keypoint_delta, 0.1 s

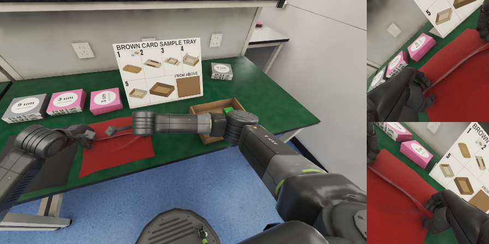R -153 523 350, -1 100 1, -32 -1 95, 24, tips 16 32 122, 21 69 124, 4 72 124, -12 70 122, -27 72 109. L -365 523 290, 0 100 1, 23 1 -97, 22, tips 16 -33 122, 21 -68 124, 4 -72 124, -12 -71 121, -28 -72 109. Base. Head -17 43. Camera 536, 4 78 62, 100 -5 0

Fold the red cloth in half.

R501503500504500488497500510t499489502i500504501m500502501r500504500l500504500 L500504500503500487497501511t499511502i500496501m500499501r500497500l500497500 E500500
